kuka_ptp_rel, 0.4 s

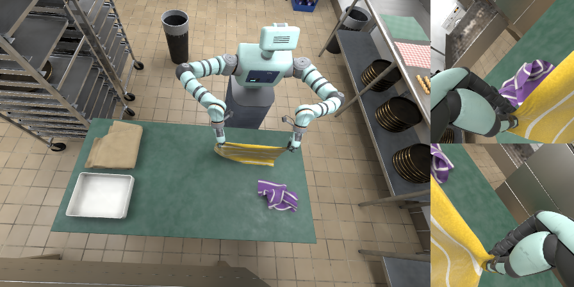R joints 106 83 -81 99 107 -72 56, 594 -282 241, 0 0 -100, 99 15 0, 0, tips 12 32 105, 18 43 106, 4 41 106. L joints 100 48 -61 91 97 -103 92, 614 85 241, -1 0 -100, -100 5 1, 0, tips 13 -32 105, 18 -43 106, 5 -42 105. Torso joints 183. Base. Camera 1022 -376 1147, -43 7 -90, 2 100 7

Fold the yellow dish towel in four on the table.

R: PTP_REL {A1 1.72, A2 -5.20, A3 1.86, A4 -11.59, A5 5.62, A6 -3.25, A7 -8.05}
L: PTP_REL {A1 3.36, A2 -4.04, A3 1.38, A4 -11.72, A5 0.82, A6 0.13, A7 -7.50}
L: GRIP(0.2)
